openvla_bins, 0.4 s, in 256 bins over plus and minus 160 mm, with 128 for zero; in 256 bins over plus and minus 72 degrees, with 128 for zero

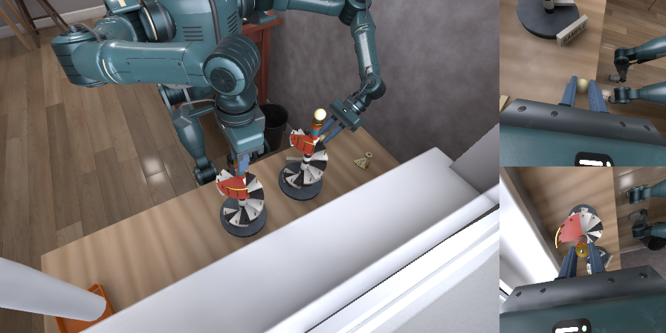R -20 -14 504, 1 57 82, -41 -74 53, 22. L 250 -101 857, -62 68 40, -47 -72 51, 22. Base. Camera 677, -1 -57 -82

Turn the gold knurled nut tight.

128 126 126 128 128 128 74 128 128 128 128 128 128 0 128 128 128
